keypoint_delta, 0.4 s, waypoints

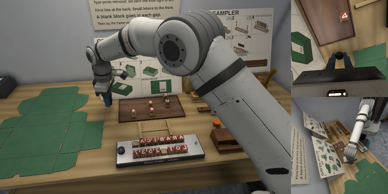R -168 457 528, 0 100 0, -9 0 -100, 25. Base. Camera 521, -1 63 77, 100 1 0

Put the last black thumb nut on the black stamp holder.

R550450470493500476507500524 B500500500
